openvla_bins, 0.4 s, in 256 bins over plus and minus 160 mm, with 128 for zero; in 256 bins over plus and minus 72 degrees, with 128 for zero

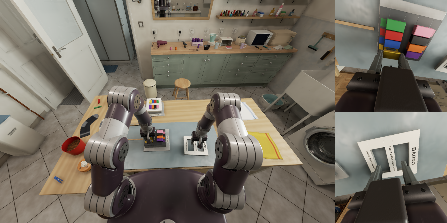R 212 230 826, 0 64 76, 100 3 -3, 56. L -130 198 811, 0 65 76, 100 -3 3, 44. Base. Camera 857, 0 -65 -76

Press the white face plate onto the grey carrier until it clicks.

127 127 128 128 128 128 153 127 129 128 128 128 128 90 128 128 128
